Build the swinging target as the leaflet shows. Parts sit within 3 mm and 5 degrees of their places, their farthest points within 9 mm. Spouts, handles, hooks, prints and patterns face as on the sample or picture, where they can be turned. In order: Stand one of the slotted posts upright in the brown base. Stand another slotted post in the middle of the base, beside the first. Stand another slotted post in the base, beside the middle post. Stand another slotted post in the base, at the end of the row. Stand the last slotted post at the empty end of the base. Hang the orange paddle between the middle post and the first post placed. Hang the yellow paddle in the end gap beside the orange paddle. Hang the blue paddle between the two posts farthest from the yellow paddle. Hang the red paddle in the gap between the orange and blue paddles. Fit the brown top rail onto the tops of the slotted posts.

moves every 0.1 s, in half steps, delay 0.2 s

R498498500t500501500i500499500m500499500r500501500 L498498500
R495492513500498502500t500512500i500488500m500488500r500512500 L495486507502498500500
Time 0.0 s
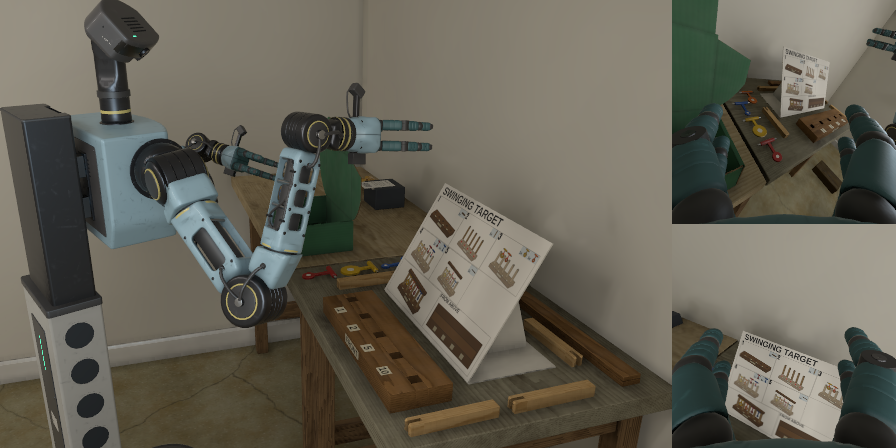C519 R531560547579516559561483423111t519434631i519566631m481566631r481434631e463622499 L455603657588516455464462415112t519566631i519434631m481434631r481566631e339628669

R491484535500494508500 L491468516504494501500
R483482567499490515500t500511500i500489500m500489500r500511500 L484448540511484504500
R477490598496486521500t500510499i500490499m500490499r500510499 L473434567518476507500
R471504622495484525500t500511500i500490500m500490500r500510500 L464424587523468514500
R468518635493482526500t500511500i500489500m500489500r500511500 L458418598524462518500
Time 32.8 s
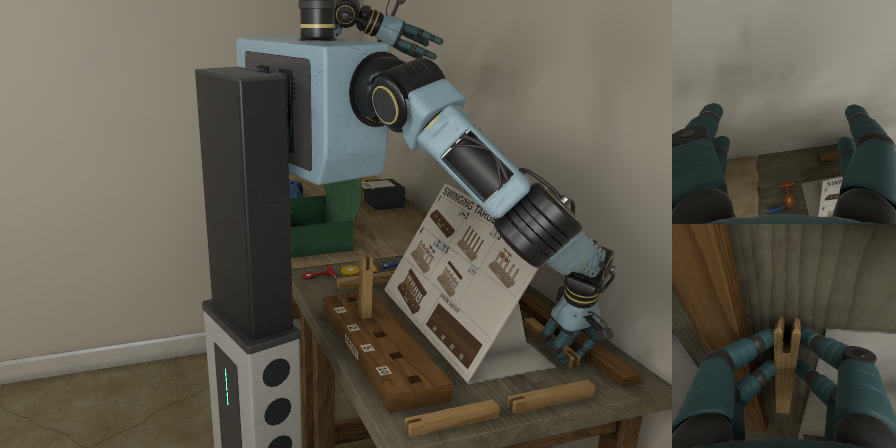C519 R614662522503597524405510470015t518488630i519519630m481517631r481486631e570573457 L557525648591541506511491401112t519566631i519434631m481434631r481566631e452554657

R506420491499510506500t500517492i500470485m500468483r500530483
R512426487498522513500t500519490i500466482m500465479r500533480
R518442488498532521500t500522488i500463478m500462475r500537476
R516460491496542529500t500524486i500460475m500459472r500540472
R513474493494546532500
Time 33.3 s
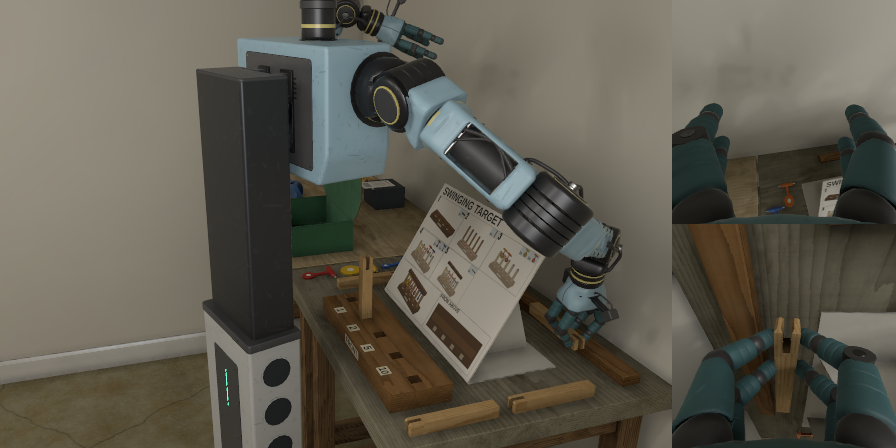C519 R616650521501597524403506477015t518487630i519519630m481517631r481485631e572566453 L557525648591541506511491401112t519566631i519434631m481434631r481566631e451554657

R504482497492542532500
R496486501491536528500
R492488502494528522500
R492492502495520515500
R494494501498512509500
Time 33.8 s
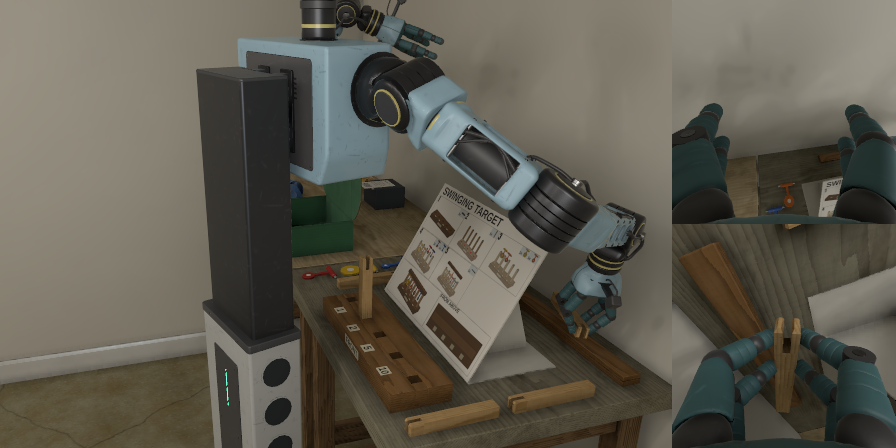C519 R618645520487597521401485506015t519487630i519519630m481517631r481486631e574568456 L557525648591541506511491401112t519566631i519434631m481434631r481566631e451554657

hold
hold
hold
hold
hold
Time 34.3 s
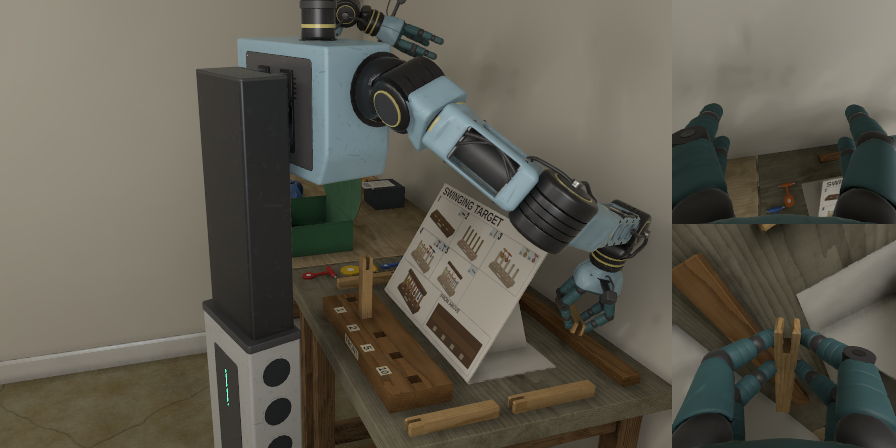C519 R617644520483596520403480513015t519487630i519519630m481517631r481486631e574568457 L557525648591541506511491401112t519566631i519434631m481434631r481566631e451554657

R496498499500500500500
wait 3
B500500499
B497501492
B491503480
B484506465
Rt500521489i500463478m500461474r500537476 B478509451
Rt500516493i500470485m500468482r500530483 B473511440
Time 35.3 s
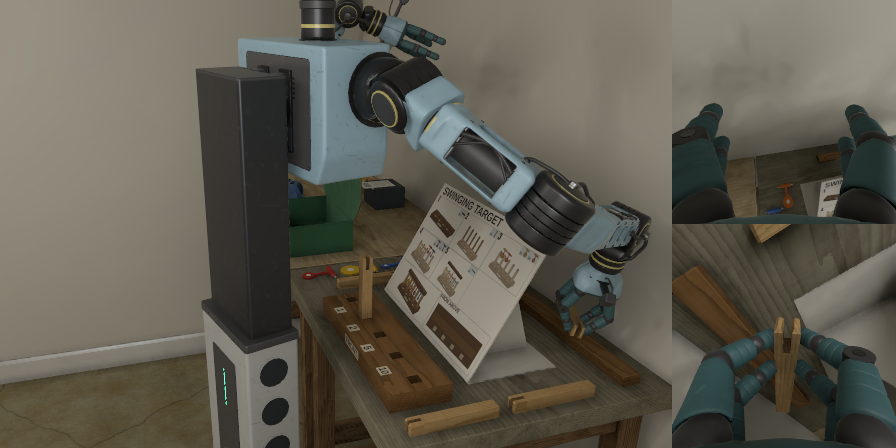C519 R614644515484596521404480517015t519487630i519519630m481517631r481486631e566568451 L560526645591541503507491401112t519566631i519434631m481434631r481566631e455554658

B469512433
B467512428
B467513426
B469513427
B471512433
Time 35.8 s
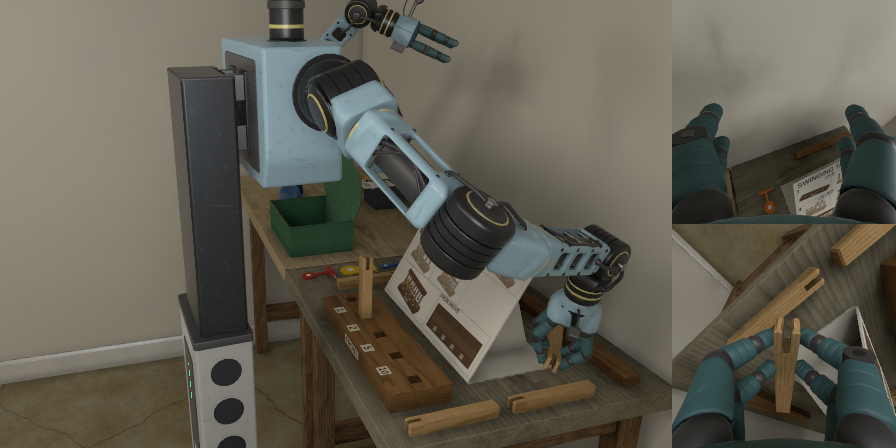C519 R589644481489596524410480539015t518487630i519519630m481517631r481485631e526568430 L566525620589541481483491402112t519566631i519434631m481434631r481566631e469554658

B474511441
B478509452
B484506465
R500500502 B491503479
hold
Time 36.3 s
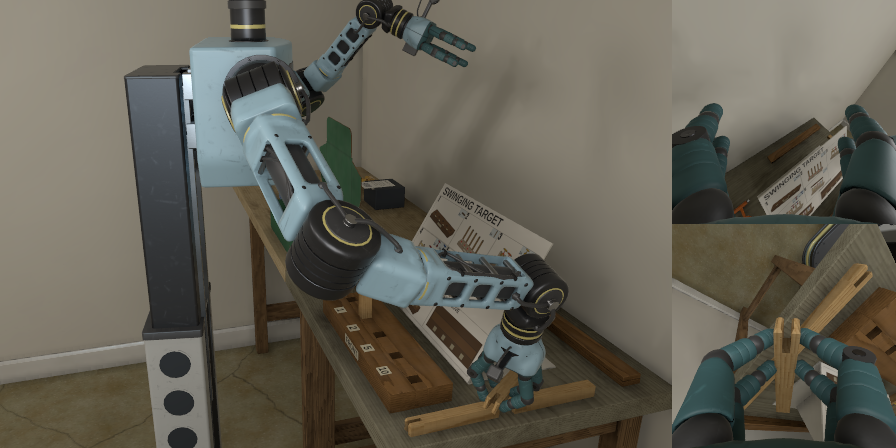C519 R560644457495596526421480558015t518487630i519519630m481517631r481485631e491568422 L568525598583541462462491408112t519566631i519434631m481434631r481566631e481554656

hold
hold
hold
hold
hold
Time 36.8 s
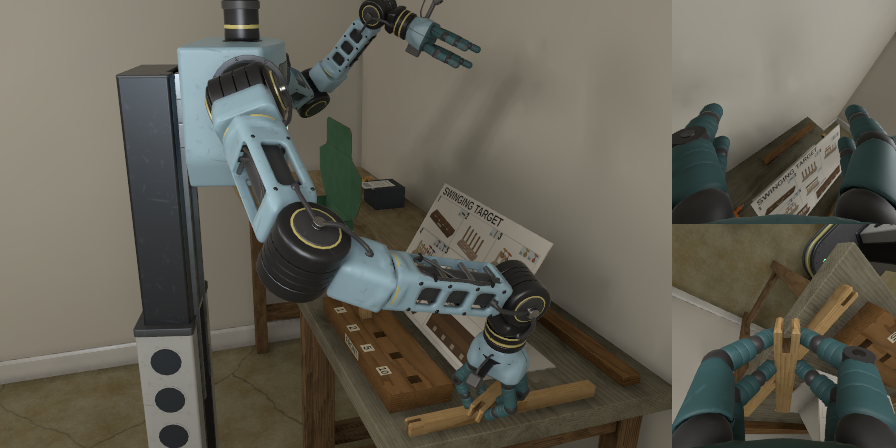C519 R557644455495596526422480560015t518487630i519519630m481517631r481485631e489568421 L569526595582541460460491409112t519566631i519434631m481434631r481566631e482554656

hold
hold
R498496502501508506500
R493492505503516514500
R486486513502526522500
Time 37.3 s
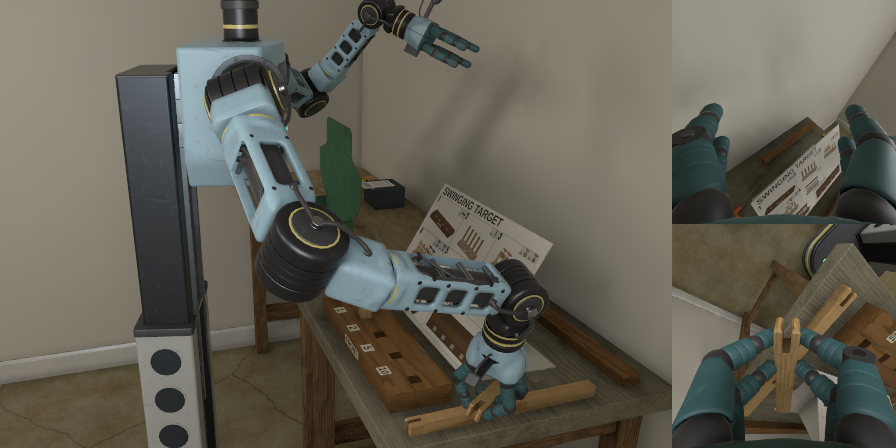C519 R557644455495596526422480560015t518487630i519519630m481517631r481485631e489568421 L569525595582541460460491409112t519566631i519434631m481434631r481566631e482554656

R480482522504532530500
R472476534504540540500t500518492i500468484m500466480r500532482
R464472546505544546500t500520490i500465480m500462476r500535478
R456468558504548552500t500523488i500462477m500460472r500538474
R450462567505548554500t500524487i500460475m500458470r500540472
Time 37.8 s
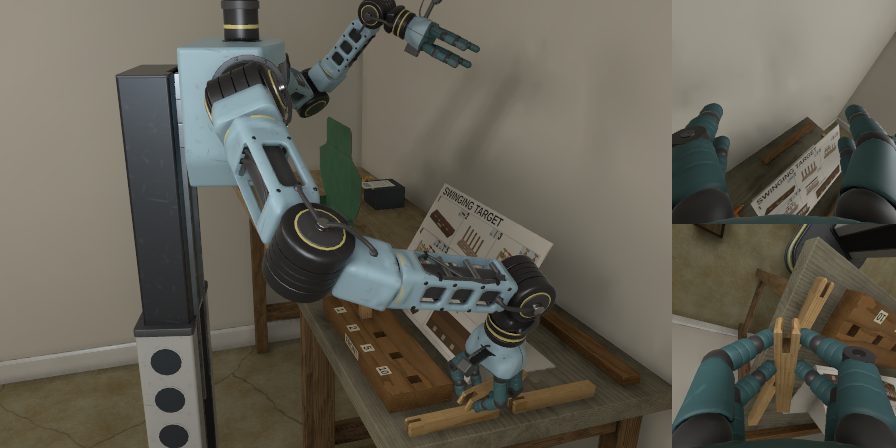C519 R553641459483594530441466573015t518487630i519519630m481517631r481485631e491570423 L569525595582541460460491409112t519566631i519434631m481434631r481566631e481554656

R445458574505546556500
R440454579505544556500
R438452586505544558500
R434450591503542558500
R434448597504542560500
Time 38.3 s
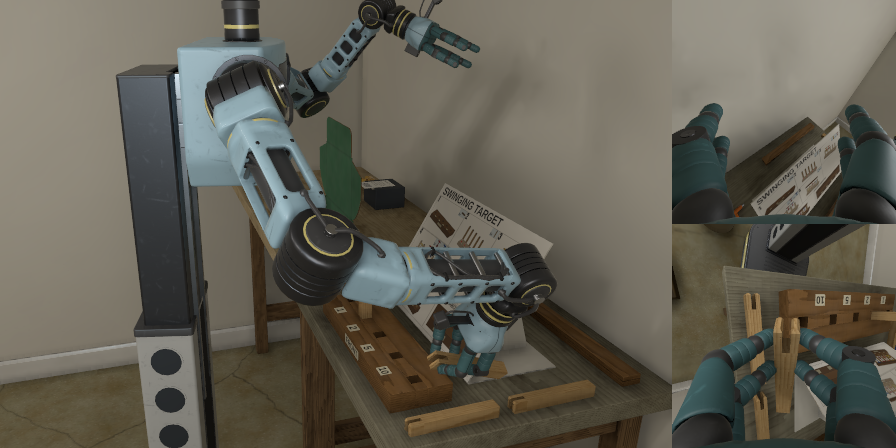C519 R543633473461582542484449585015t518487630i519518630m481517631r481485631e493572426 L569525595582541460460491409112t519566631i519434631m481434631r481566631e481554656

R432446599504542560500
R432446601504542560500
R434448601506542560500
R438450600506542560500
R442454599506542560500
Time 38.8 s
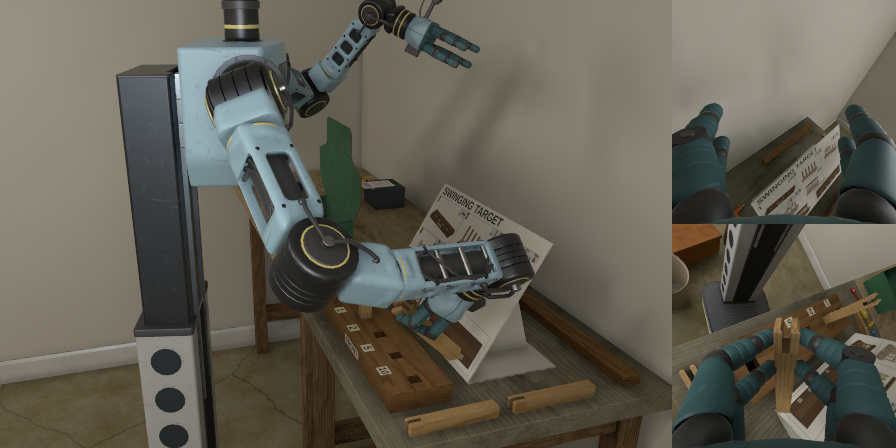C519 R529622493446562557531451582015t518487630i519518630m481517631r481485631e490577428 L569525595582541460460491409112t519566631i519434631m481434631r481566631e481554656

R450460596504542560500e476522511
R455468591503544558500e473520509
R463480583501544557500
R472490575501546555500
R482504561500544549500
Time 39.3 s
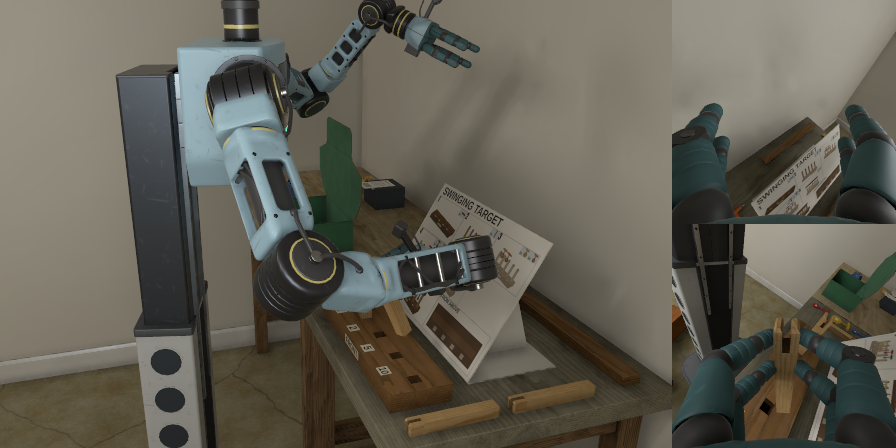C519 R519614513445538575570471566015t518487630i519518630m481517631r481486631e485581430 L569525595582541460460491409112t519566631i519434631m481434631r481566631e481554656

R491516545498540541500
R496526529498530531500
R499530516498522521500
R500524508498514513500t500521489i500463478m500461473r500537475
Rt500516493i500471485m500468481r500530483
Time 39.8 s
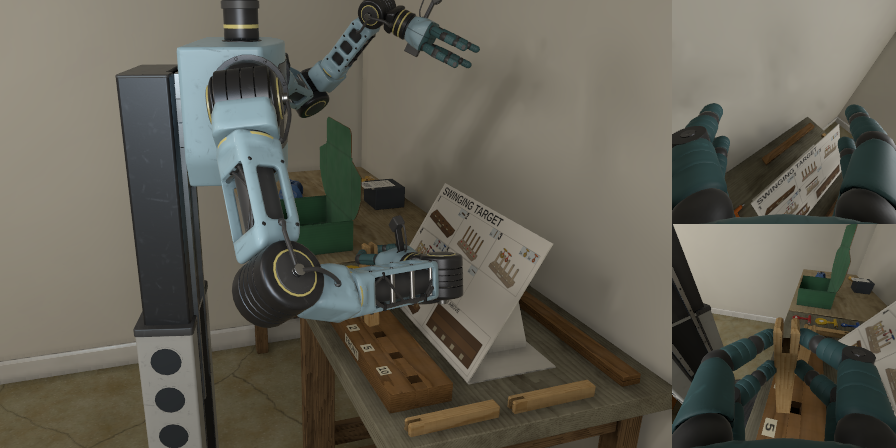C519 R516615524458524587590496544015t518487630i519518630m481517631r481486631e479585432 L568525595582541460460491409112t519566631i519434631m481434631r481566631e481554656

hold
hold
hold
R515508511502504498500
R529518521503506495500
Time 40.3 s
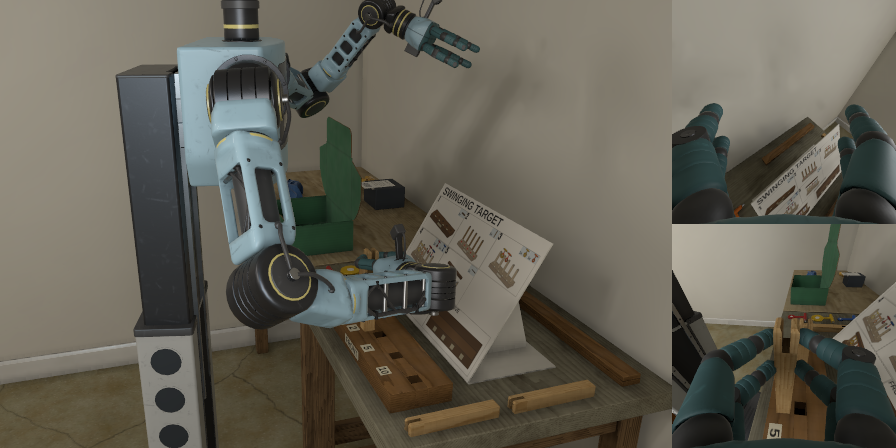C519 R517618524461523589592500540015t518487630i519519630m481517631r481485631e478585433 L569525595582541460460491409112t519566631i519434631m481434631r481566631e482554656

R531526524503506493500
R524528518503506493500t500518492i500469484m500466479r500532481
R514524509t500520490i500465481m500462476r500535478
R505522503t500523488i500462477m500460472r500538474
R500520500t500518492i500469484m500465479r500532481
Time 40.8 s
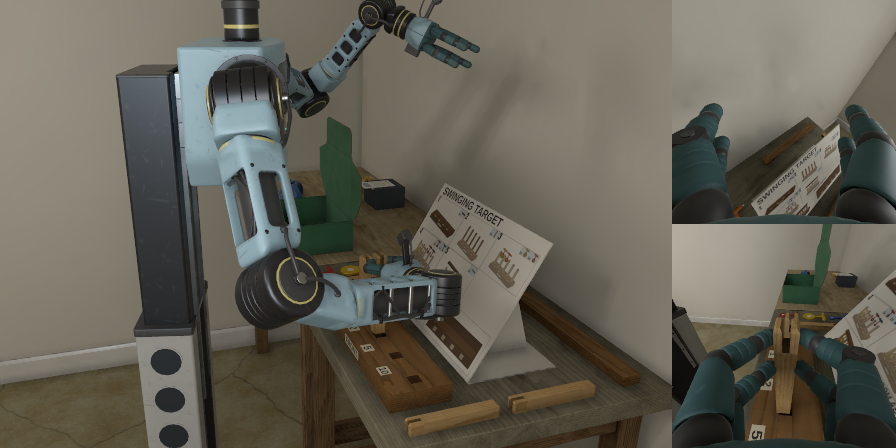C519 R522622528464522591593497537015t518487630i519518630m481517631r481485631e480588437 L569526596582541460460491409112t519566631i519434631m481434631r481566631e482554656

R498522500t500516493i500471486m500467481r500530483
R498528500
R498536500t500519491i500467482m500464477r500534479
R498542498t500521489i500463479m500461474r500537476
R498544498t500524487i500460475m500458470r500540472
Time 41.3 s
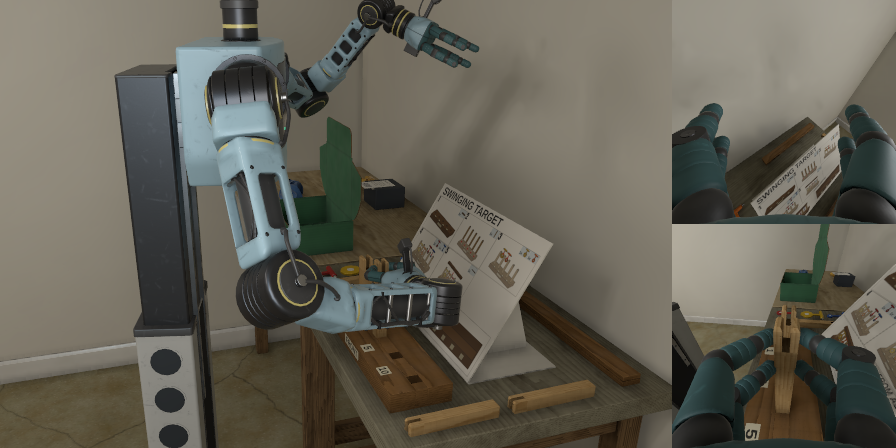C519 R522626528465522591593496536015t519487630i519519630m481517631r481485631e481589440 L568525595582541460460491409112t519566631i519434631m481434631r481566631e481554656

R498542498
R498538498
R498528498m500459470
R498518500t499525485m500460473
R498508498
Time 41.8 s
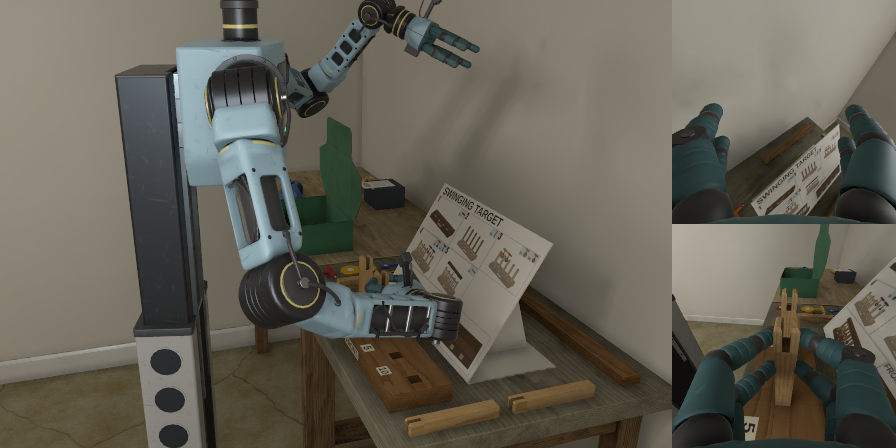C519 R522632528465521591593496537015t519487630i519518630m481516631r481485631e481591442 L568525595582541460460491409112t519566631i519434631m481434631r481566631e482554655

R498500498
R498498498
hold
hold
hold
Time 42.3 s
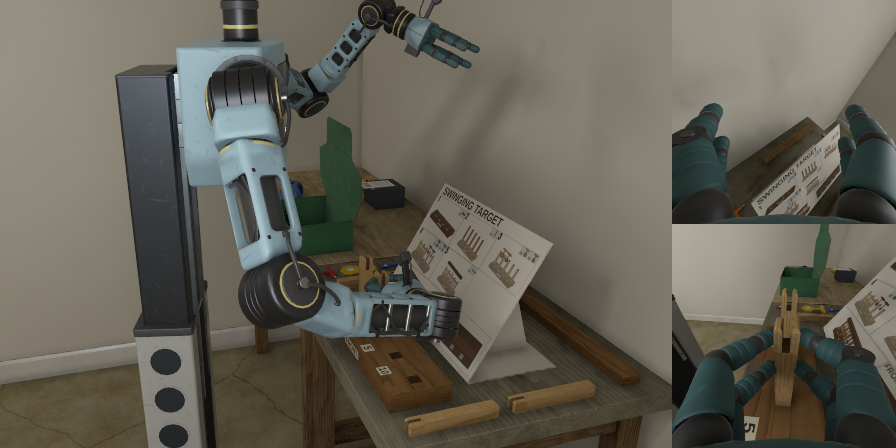C519 R522631528465522591593496537015t518487630i519518630m481517631r481485631e481591441 L569526596582541460460491409112t519566631i519434631m481434631r481566631e482554655

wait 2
Rt500513494i500478491m500477490r500523489
Rt500501500i500501500m500500499r500500499
Rt500498500i500502500m500502500r500498500
Rt500496500i500504500m500504500r500496500
Rt500490500i500508500m500508500r500490500
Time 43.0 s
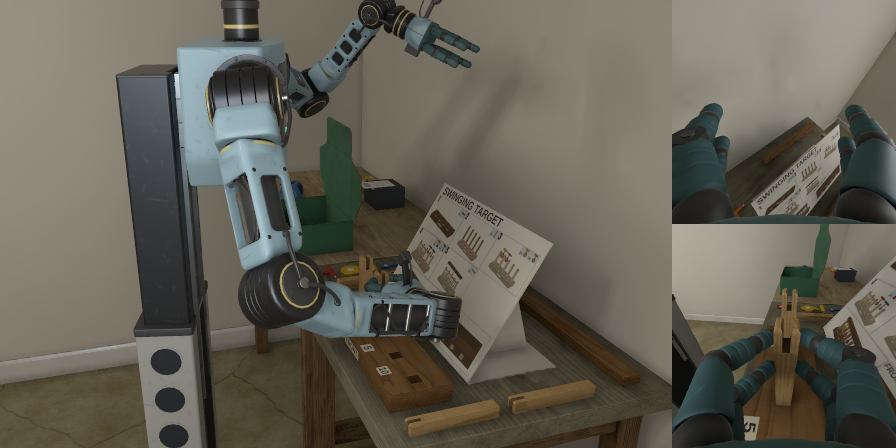C519 R522631528465522591593496536019t518486630i519521631m481519631r481484631e480591441 L569525595582541460460491409112t519566631i519434631m481434631r481566631e482554656

Rt500488501i500509500m500509500r500489500
Rt500492501i500505500m500505500r500493500
Ri500499500
R504496489i500498500
R510492469
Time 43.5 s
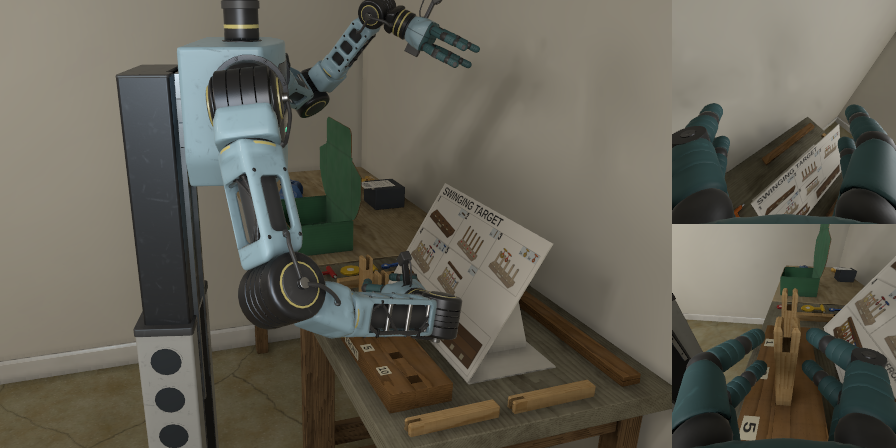C519 R522631528465522591593496537038t518474631i519528631m481527631r481474631e480591441 L569525595582541460460491409112t519566631i519434631m481434631r481566631e482554656

R519488451498498498500
R527490442496494493500
R534496444493486483500
R541504449486478472500
R544510456480470461500
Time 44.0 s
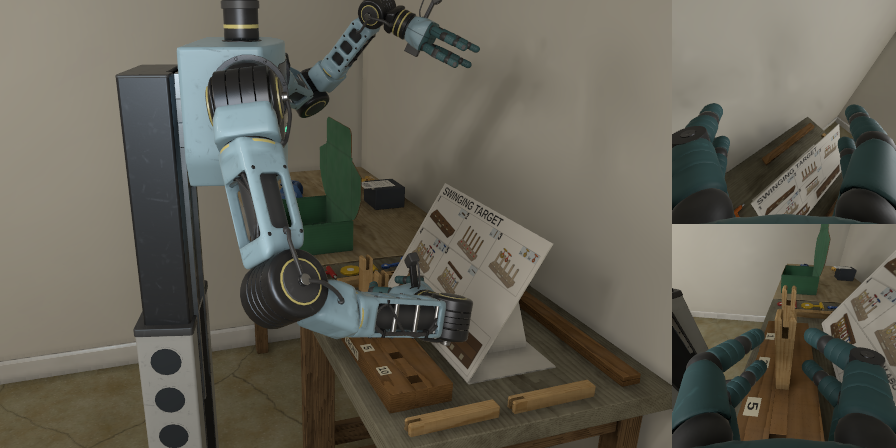C519 R526630520463525590592494539036t518474631i519527631m481527631r481474631e483588438 L569525595582541460460491409112t519566631i519434631m481434631r481566631e481554656

R551514459476464454500
R553514459476460450500
R555514458473458448500
R557514456473458448500
R558512456473458446500
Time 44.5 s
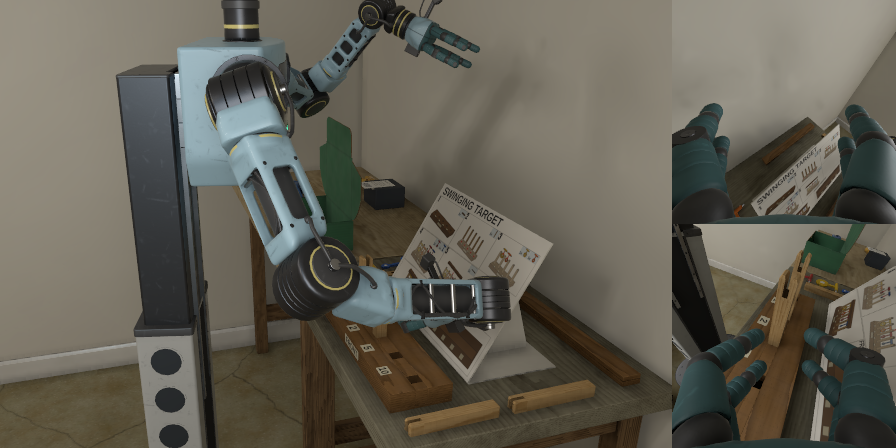C519 R536633511455550574575475562036t518474631i519527631m481527631r481474631e494584439 L569525595582541460460491409112t519566631i519434631m481434631r481566631e481554656

R560512455473458446500
R560510455473460446500
R560508453473460446500
R560508453473460446500
R562508453473460446500
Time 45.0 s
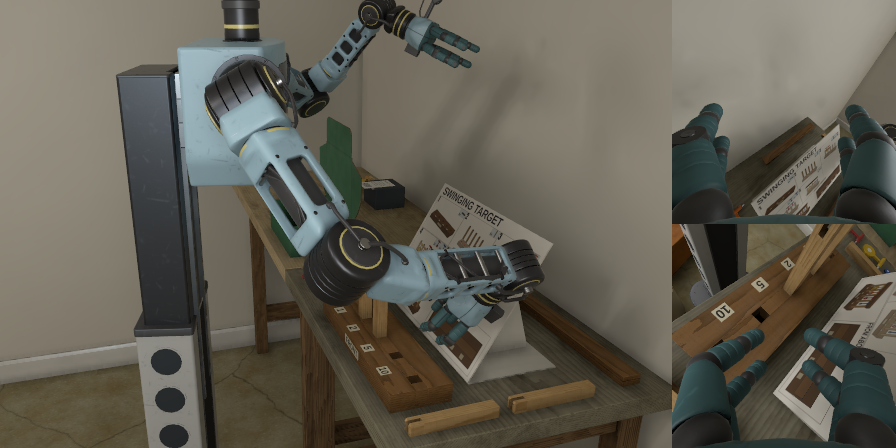C519 R549637501461578549542467585036t518474631i519527631m481527631r481474631e503579440 L569525595582541460460491409112t519566631i519434631m481434631r481566631e481554656

R560508453473460446500e520472490
R560508455473460446500
R563508457473460444500
R563512459475462444500
R564514461475462446500
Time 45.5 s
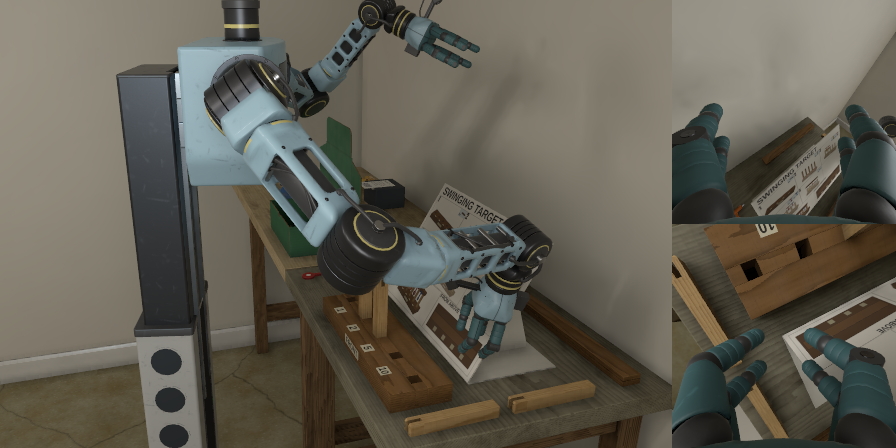C519 R562639492484595525504475597036t518474631i519527631m481527631r481474631e507574438 L569525595582541460460491409112t519566631i519434631m481434631r481566631e481554656

R560516464478464449500
R555518471480468453500
R544520477484474460500
R534524485488482470500
R523522491492488479500
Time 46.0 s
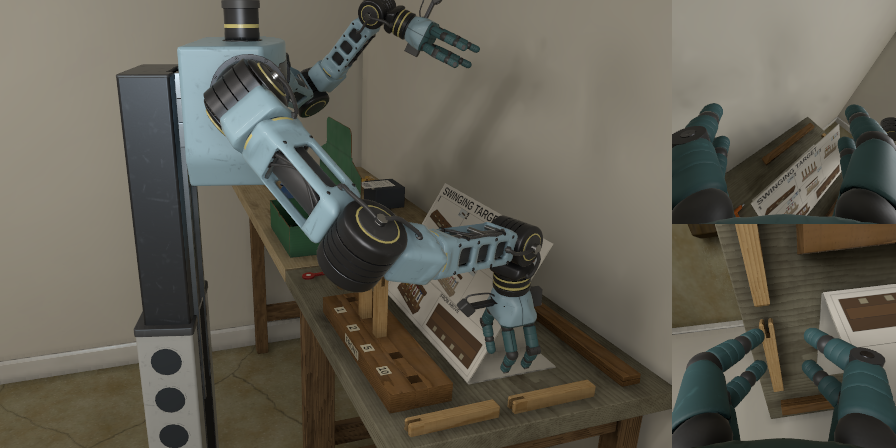C519 R576643484513599510475494597036t518474631i519527631m481527631r481474631e506573436 L569525595582541460460491409112t519566631i519434631m481434631r481566631e481554656

hold
hold
R500502498
hold
hold
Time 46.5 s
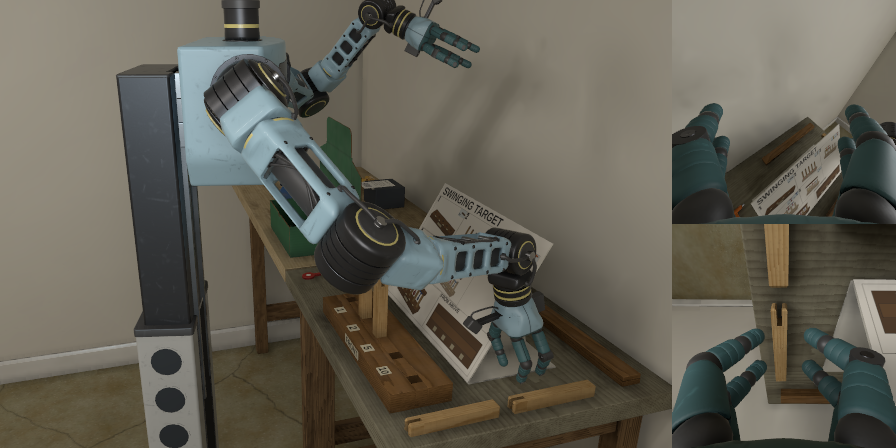C519 R579646483521597507469500595036t518474631i519527631m481527631r481474631e506573437 L569525595582541460460491409112t519566631i519434631m481434631r481566631e481554656

R504518499
R510538498
R514556499
R514560499
R512556498
R510548498
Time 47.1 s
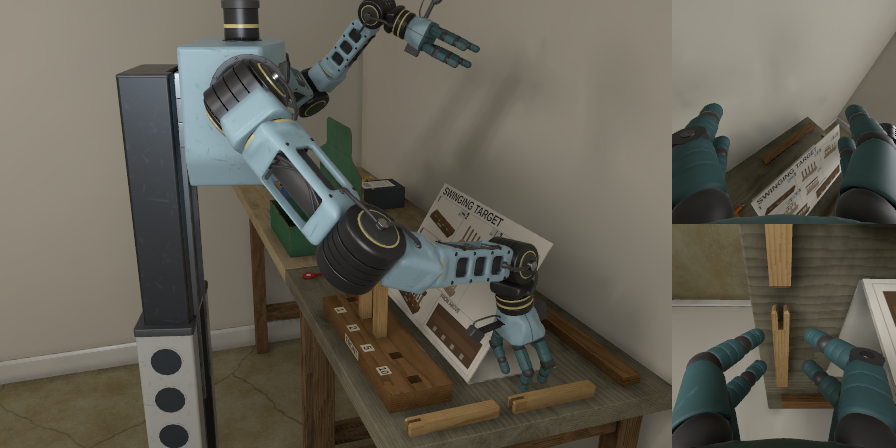C519 R581652483521597507469500595036t518474631i519527631m481527631r481474631e507576441 L569525595582541460460491409112t519566631i519434631m481434631r481566631e481554656

R506542499
R502536502
R500526500
hold
hold
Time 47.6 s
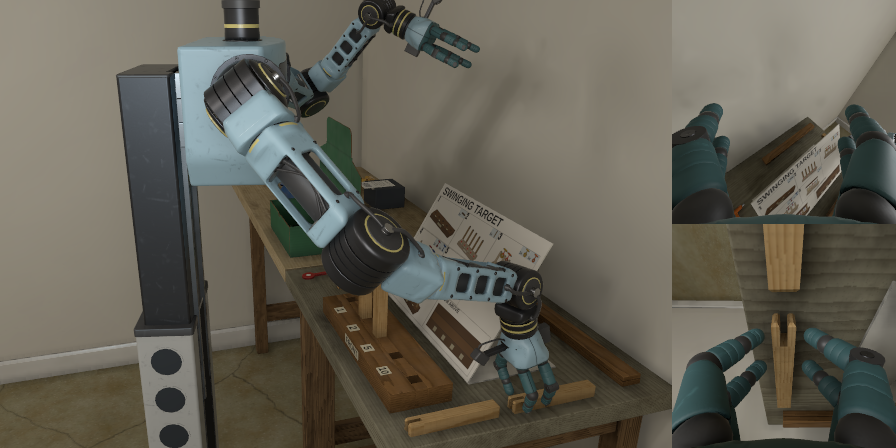C519 R583661483521597507469500595036t518474631i519527631m481527631r481474631e508578446 L569525595582541460460491409112t519566631i519434631m481434631r481566631e481554656

Rt500505500i500496500m500495500r500505500
hold
Ri500496500m500495500r500505500
Rt500505500i500496500m500495500r500505500
Rt500505500i500496500m500495500r500505500
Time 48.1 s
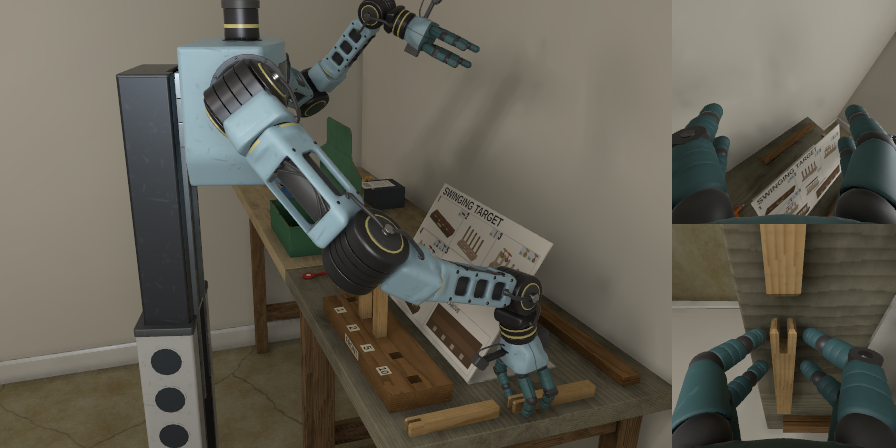C519 R583662483522597507469500595030t518478631i519524631m481523631r481477631e508579446 L568525595582541460460491409112t519566631i519434631m481434631r481566631e481554656

Ri500496500m500495500r500505500
Rt500505500i500496500m500495500r500505500
Rt500505500i500496500m500498500r500505500
Rt500505500i500496500m500500499r500500499
Rt500505498i500492498m500490497r500509497
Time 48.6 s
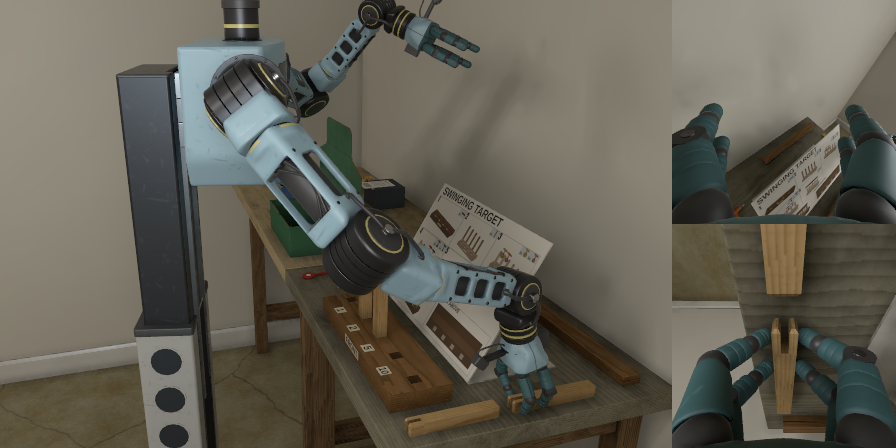C519 R583662483522597507469500595019t518484631i519519631m481519632r481483632e508579446 L569525595582541460460491409112t519566631i519434631m481434631r481566631e481554656

Rt500515493i500475489m500473488r500525488
Rt500525486i500462477m500460476r500538476
Rt500526484i500460473m500459472r500540472
Rt500525485i500461474
Rr500539473
Rt500525486i500461474
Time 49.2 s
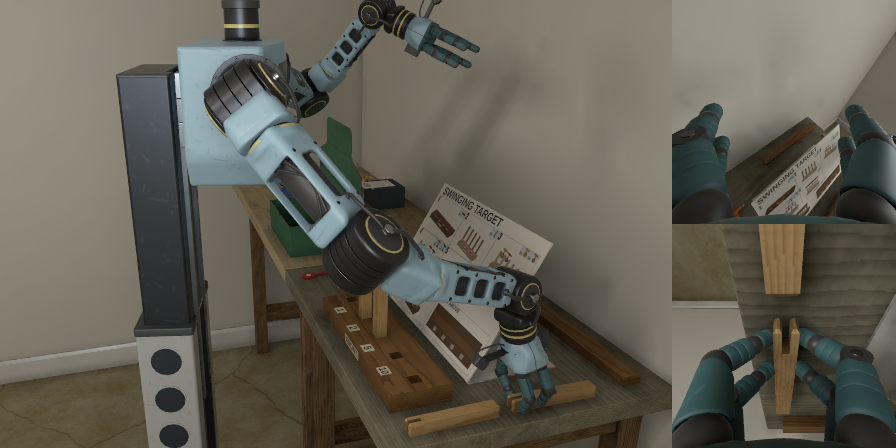C519 R583663483522597507469500595015t518486630i519517631m481516631r481485630e508579446 L569525595582541460460491409112t519566631i519434631m481434631r481566631e481554656

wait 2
R500474498
R496450499500502502500
R484430501504508507500
R464428505509514515500
R442428507515524526500
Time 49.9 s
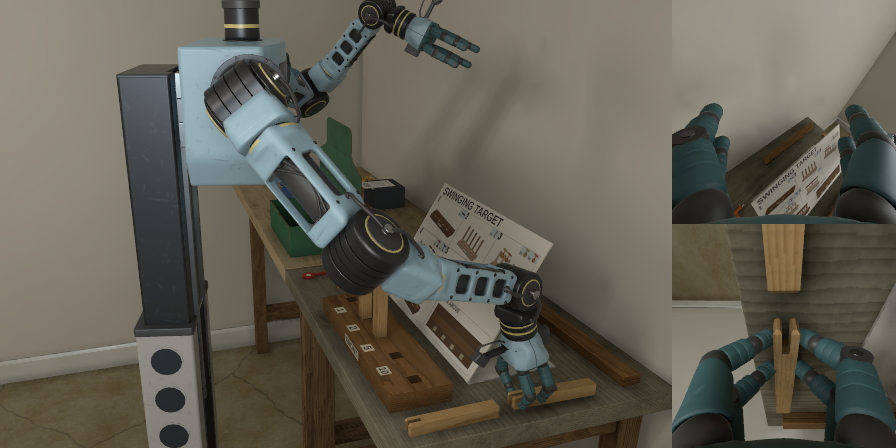C519 R583658483521597507470500595015t518486630i519517630m481516631r481485630e508577443 L569525595582541460460491409112t519566631i519434631m481434631r481566631e481554656

R425432511521532535500
R413432515527538542500
R408432520530540547500
R409432524531542551500
R412434528531542553500
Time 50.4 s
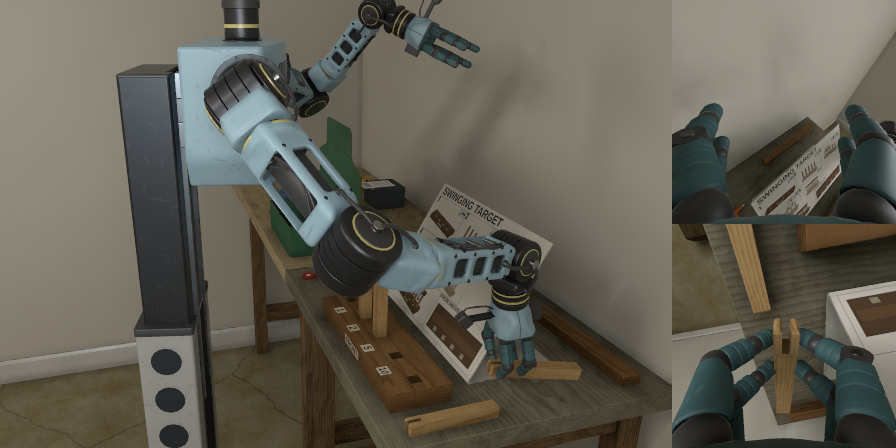C519 R570644485504599517490484598015t518486630i519517630m481516631r481485630e503574435 L569525595582541460460491409112t519566631i519434631m481434631r481566631e481554656

R416436529531542553500e478490474
R418438529531542553500t500524487r500539474
R422442530531540553500
R426444529531540555500
R430450528531540555500
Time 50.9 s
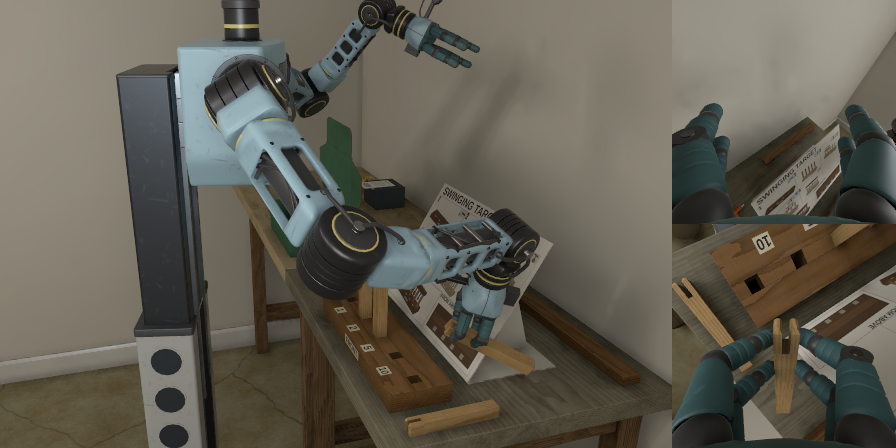C519 R552631491479590539528467590015t518486630i519517630m481516631r481485630e498572429 L569525595582541460460491409112t519566631i519434631m481434631r481566631e481554656

R434454527531540555500
R438460527531540555500
R442462524531538555500
R445468523529538555500
R449474518529538555500
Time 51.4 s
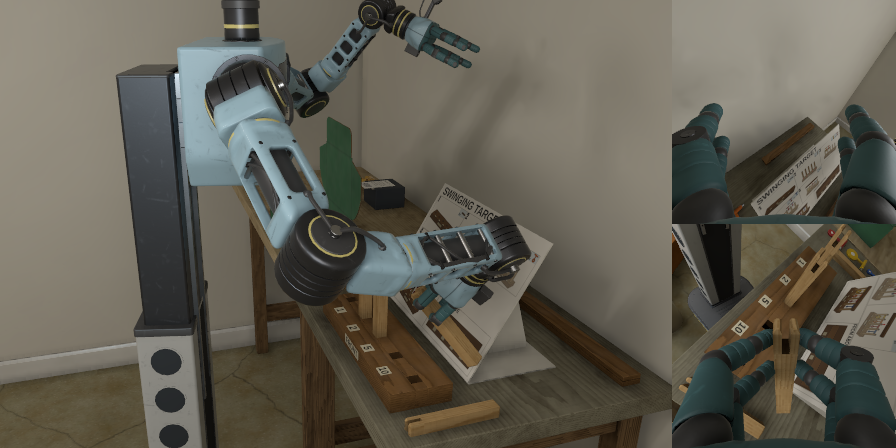C519 R538622498464567564563467570015t518486630i519517630m481516631r481485630e491572425 L569525595582541460460491409112t519566631i519434631m481434631r481566631e481554656

R453480518529538555500
R454484515529538553500
R459492510524534548500
R465498507521530543500
R475508505517524533500
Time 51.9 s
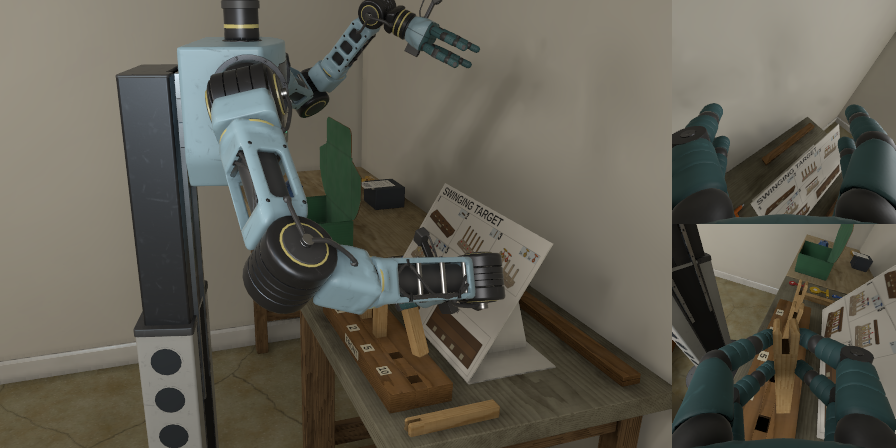C519 R529616502464538585588485544015t518486630i519517630m481516631r481485630e482573422 L569525595582541460460491409112t519566631i519434631m481434631r481566631e481554656

R480512504513518524500
R488512502
hold
hold
hold
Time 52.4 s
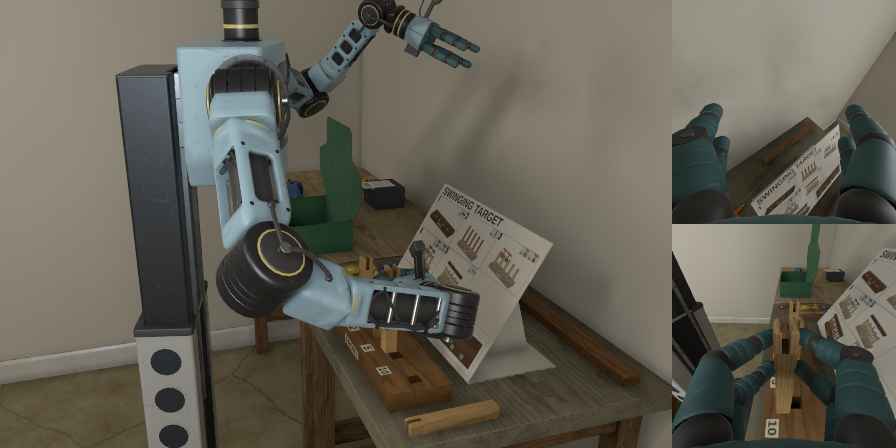C519 R524618503470523593595500531015t518486630i519517630m481516631r481485630e477575422 L569525595582541460460491409112t519566631i519434631m481434631r481566631e481554656

hold
R509508516500502498500
R519518533499504496500
R522528536499504496500t500524488i500460473m500459471
R518530529499504496500
R509526516
